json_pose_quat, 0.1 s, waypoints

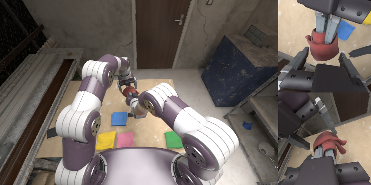R 518 56 1134, 88 26 -40, 15 -94 -29, 10. L 553 75 1143, 2 -6 -100, -30 95 -7, 94. Base. Head 0 52. Camera 19 1 1783, 62 0 -79, 0 -100 0
{"right": {"position": [0.518, 0.056, 1.134], "rotation": [0.165, -0.837, 0.016, -0.521], "gripper": 0.010}, "left": {"position": [0.553, 0.075, 1.143], "rotation": [0.007, -0.150, 0.988, -0.032], "gripper": 0.094}, "base": [0.000, 0.000, 0.000], "head": [-0.001, 0.906]}

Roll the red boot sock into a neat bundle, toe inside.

{"right": {"position": [0.518, 0.057, 1.134], "rotation": [0.166, -0.837, 0.015, -0.522], "gripper": 0.000}, "left": {"position": [0.553, 0.077, 1.133], "rotation": [0.025, -0.173, 0.983, -0.048]}, "base": [0.000, -0.001, 0.000], "head": [-0.005, 0.908]}
